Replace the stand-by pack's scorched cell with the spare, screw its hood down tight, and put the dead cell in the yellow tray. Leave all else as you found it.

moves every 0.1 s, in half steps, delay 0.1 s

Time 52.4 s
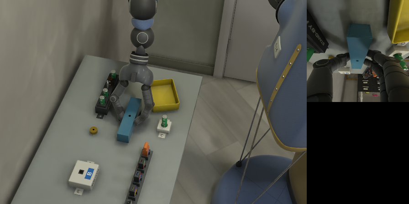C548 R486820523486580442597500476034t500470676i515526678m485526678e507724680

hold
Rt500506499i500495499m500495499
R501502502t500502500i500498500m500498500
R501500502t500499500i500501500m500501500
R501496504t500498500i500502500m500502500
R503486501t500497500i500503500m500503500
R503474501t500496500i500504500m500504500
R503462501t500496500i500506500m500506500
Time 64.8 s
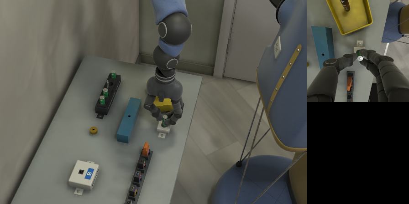C548 R513813518500600500597500476005t500487677i515513679m485516679e495681617

Rt500511496i500496498m500496498
Rt500513496i500493497m500493498
Rt500510496i500491496m500492497
R501498504i500490496
R501484504
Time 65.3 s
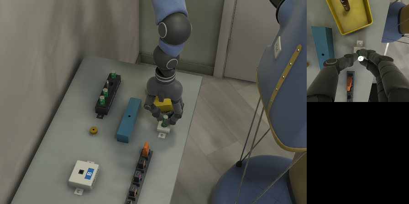C548 R513813518500600500597500476002t500490677i515513679m485516678e495681617

R503468501t500509496m500492497e510482499
R503458501i500490496
R503450501t500510496m500491497
R496436508
R488424514
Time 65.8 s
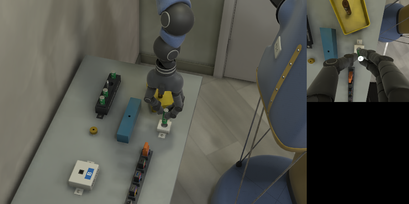C548 R513803518500600500597500477002t500490677i515513679m485515678e499675619

R469436533i500489496e526474540
R449458550t500512495i500488495m500490497e522486549
R436482561
R433496566
R431500567m500490496
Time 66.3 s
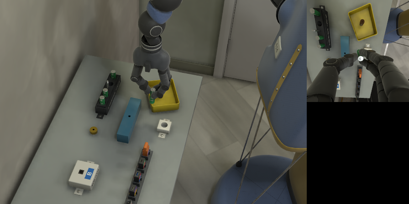C548 R500791529500600500597499477001t500490677i515512678m485515678e506669633

R433500566e507514542
R433500566
R431498567
R431498567
R431500567e504512526
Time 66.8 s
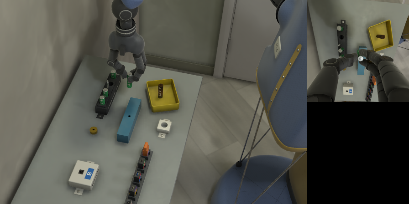C548 R481791546501600499597499476001t500490677i515512678m485515678e510673648

R436506563
R443514558
R464530539
R485544518
R497546505
